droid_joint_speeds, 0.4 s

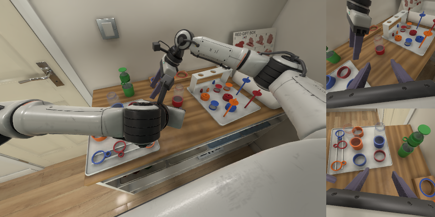R joints 82 41 -76 83 -80 72 -34, 569 -127 987, 14 49 -86, 96 -29 -1, 80. L joints 86 6 -91 119 -142 79 79, 408 -154 1011, 59 -48 -66, -63 -78 0, 70. Torso joints 375. Base. Head -20 49. Camera 143 -27 1341, 62 -23 -75, -34 -94 0

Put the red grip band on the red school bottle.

[0.10, -0.87, -0.28, -0.56, -0.34, 0.11, 0.44, 0.38, 0.00, 0.00, -0.01, 0.02, -0.01, 0.03, 0.02, 0.45, 0.000, 0.000, 0.000, 0.000, 0.00, 0.00]
